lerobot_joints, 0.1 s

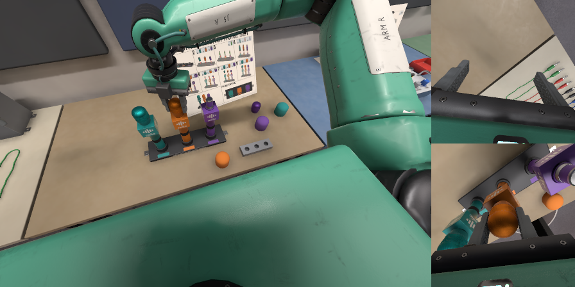R joints 111 19 -100 109 -73 81 110, 474 2 224, 0 0 -100, -40 -92 0, 43. L joints 100 80 -76 113 -78 111 -107, 447 460 297, -1 0 -100, -60 80 1, 110. Torso joints 592. Base. Camera 117 -18 566, 48 -15 -86, -30 -95 0
{"right_j1.pos": 110.8, "right_j2.pos": 19.4, "right_j3.pos": -100.1, "right_j4.pos": 109.2, "right_j5.pos": -72.6, "right_j6.pos": 81.0, "right_j7.pos": 110.3, "right_grip.pos": 39, "left_j1.pos": 99.9, "left_j2.pos": 80.2, "left_j3.pos": -76.1, "left_j4.pos": 113.3, "left_j5.pos": -78.4, "left_j6.pos": 111.4, "left_j7.pos": -107.3, "left_grip.pos": 100, "t1.pos": 591.9, "forward.pos": 0.0, "left.pos": 0.0, "turn_left.pos": 0.0}

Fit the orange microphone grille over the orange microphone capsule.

{"right_j1.pos": 113.1, "right_j2.pos": 18.6, "right_j3.pos": -103.6, "right_j4.pos": 109.2, "right_j5.pos": -71.4, "right_j6.pos": 78.0, "right_j7.pos": 136.1, "right_grip.pos": 30, "left_j1.pos": 99.9, "left_j2.pos": 80.2, "left_j3.pos": -76.2, "left_j4.pos": 113.2, "left_j5.pos": -78.5, "left_j6.pos": 111.4, "left_j7.pos": -107.4, "left_grip.pos": 100, "t1.pos": 591.9, "forward.pos": 0.1, "left.pos": -0.1, "turn_left.pos": 0.0}
